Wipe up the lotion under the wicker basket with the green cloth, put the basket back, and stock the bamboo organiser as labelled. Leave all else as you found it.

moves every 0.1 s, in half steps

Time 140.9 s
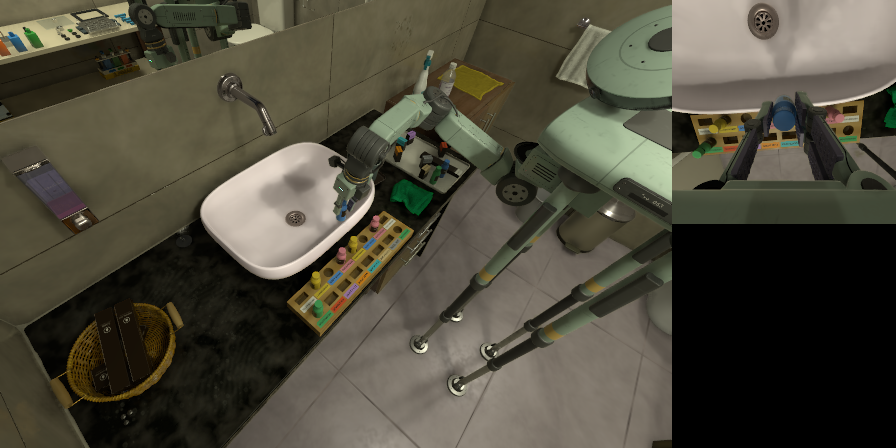C552 R516663393487598516573499568028e578619454

R473498392
R474504395499496502500
R478524415
R482546434
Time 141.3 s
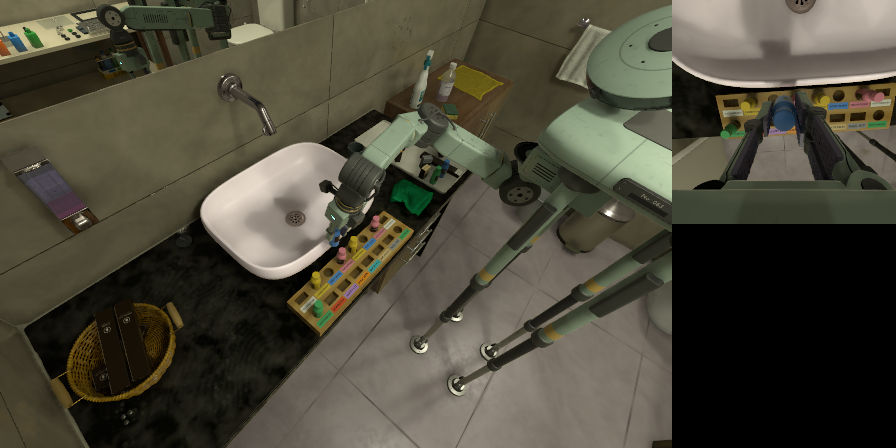C552 R511665371486598515572499570028e572621434

R489568462
R496578485
R498582499
R501578503
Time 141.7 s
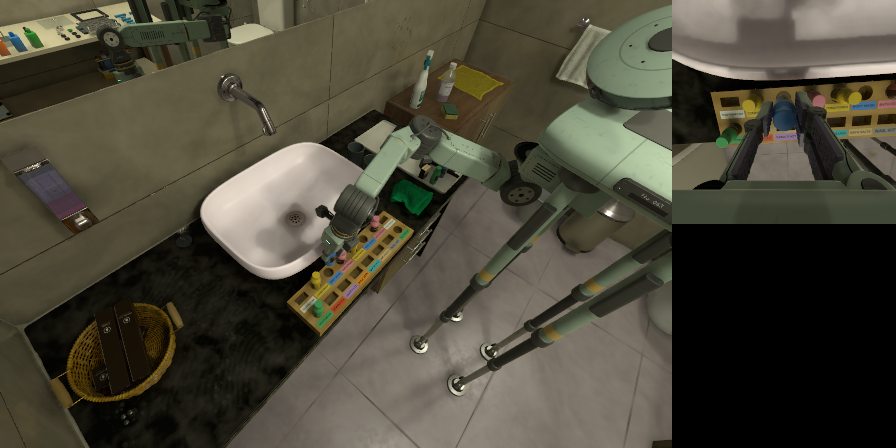C552 R509678366486598515572500570028e569628431

R502562501
R500544500
R500522500
hold
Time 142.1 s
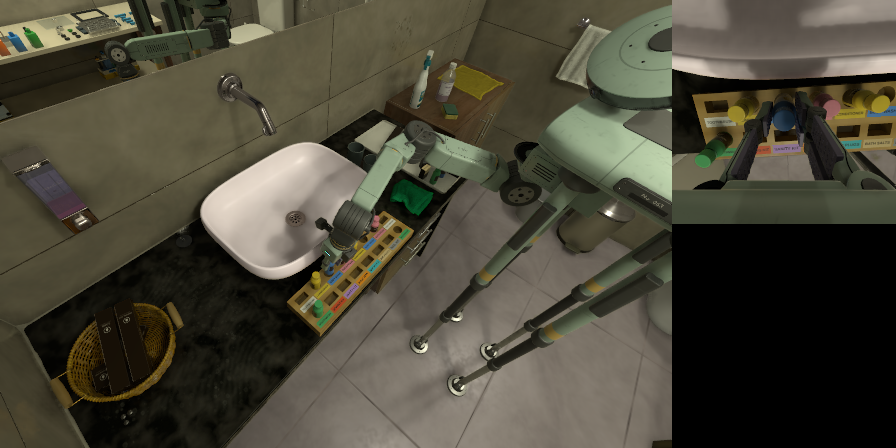C552 R509691366486598515572500570028e567633433

hold
hold
hold
R500500500
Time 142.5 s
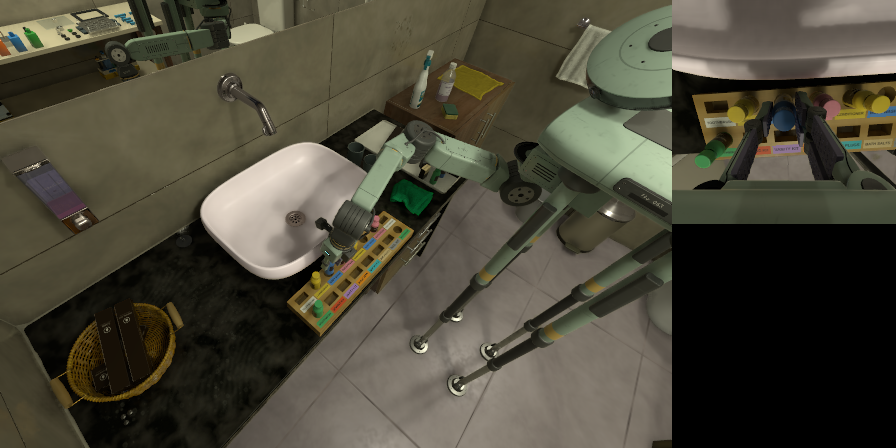C552 R509691366486598515572500570028e567633433

hold
hold
R500504500
R500510500
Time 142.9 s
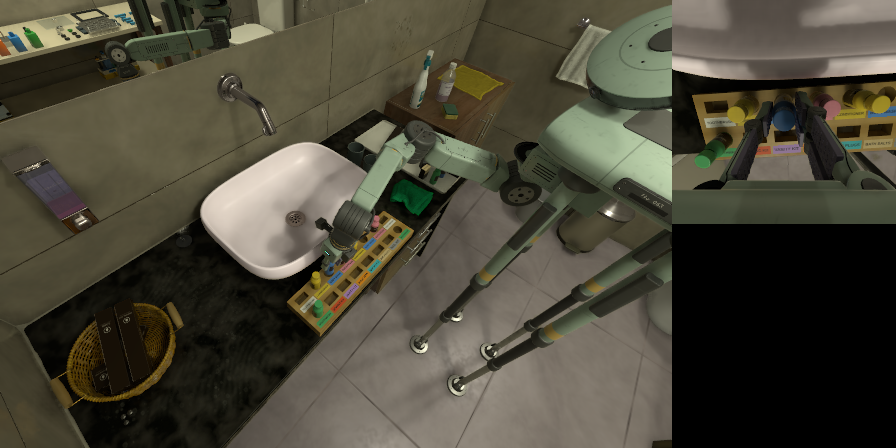C552 R509691366486598515572500570028e567633433

R500514500
R500514500
R500518500
R500522500
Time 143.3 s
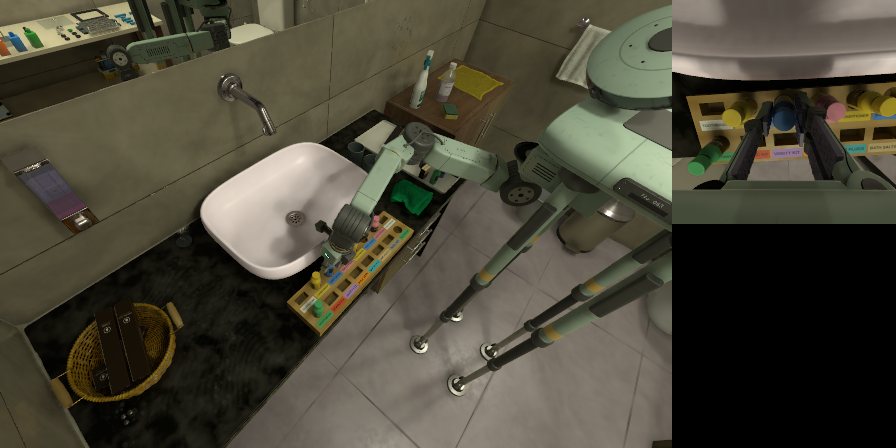C552 R509695366486598515572500570028e567634433

R500522500
R500518500
R500510500
hold
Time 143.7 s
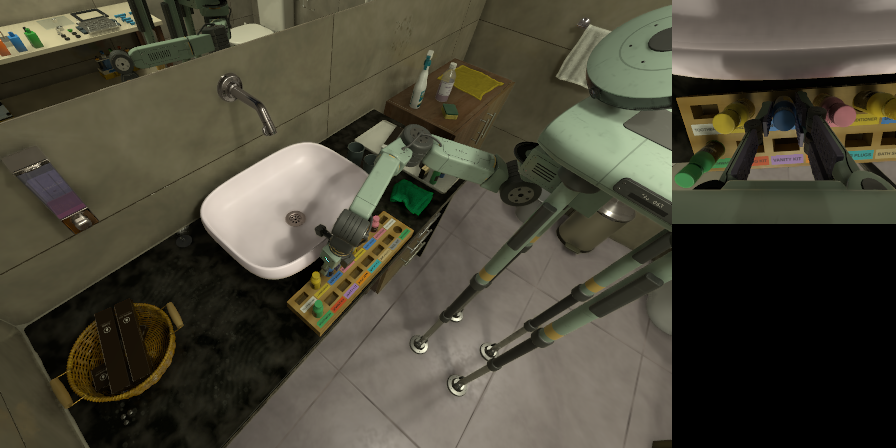C552 R509698366486598515572500570028e567636433

hold
hold
R500500500499500502516
hold
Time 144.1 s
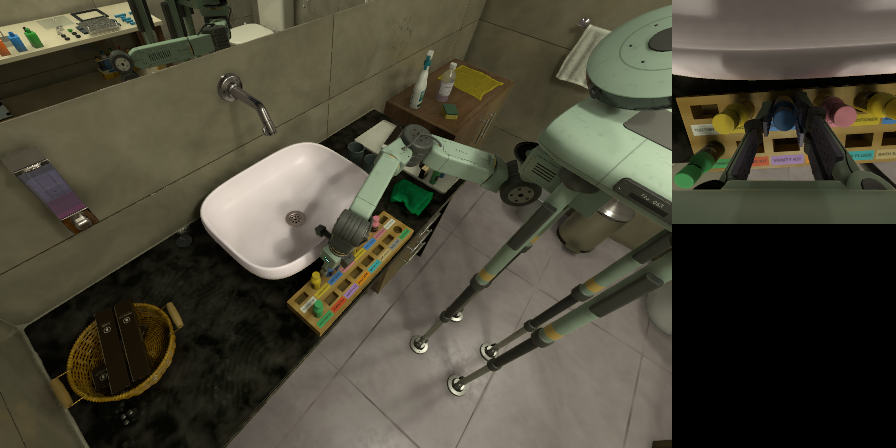C552 R509698366485598515572500570028e567636434

R500500500500500500500
hold
hold
hold
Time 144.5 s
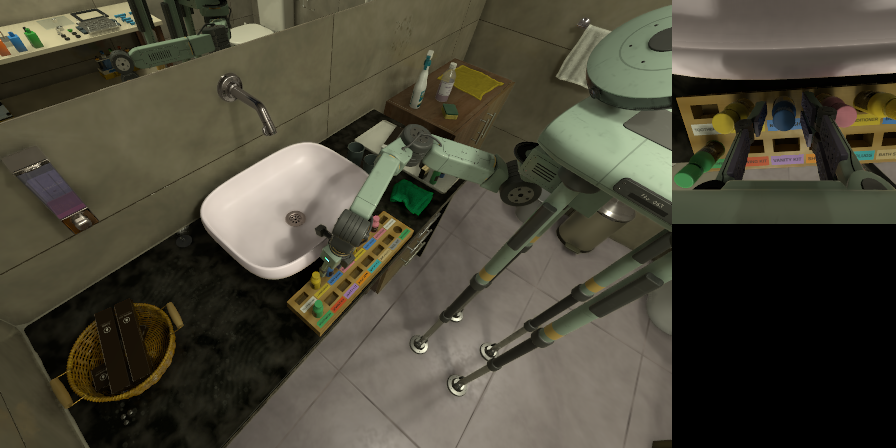C552 R509698366485598515572500570044e567636434

hold
hold
R500482500500500500493
R500462500
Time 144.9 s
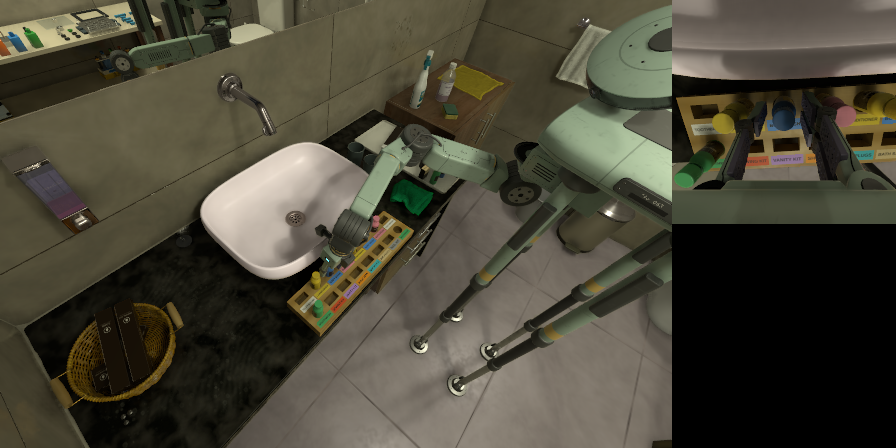C552 R509697366485598515572500570043e567636434

R499430502
R504410506500498500500
R515408529501492498500
R529426556501486498500e522468557
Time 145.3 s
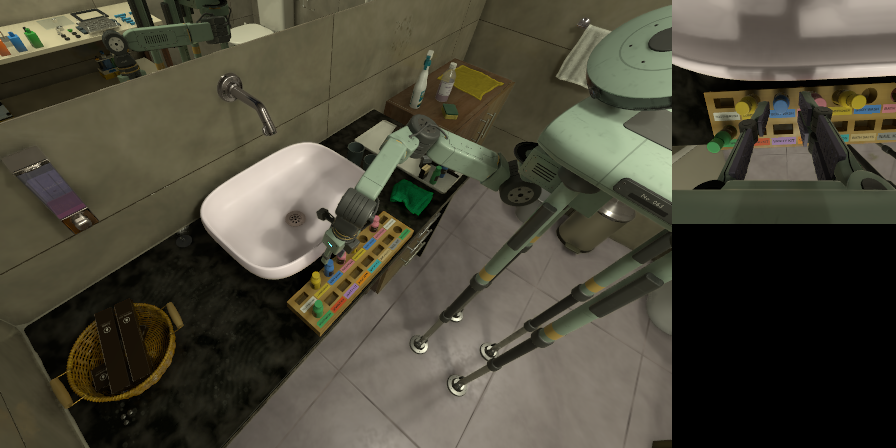C552 R511680369485598515570500572037e569627435

R540460580499482497500
R548486595500478496500
R551500599501476494500
R554502598501476494500
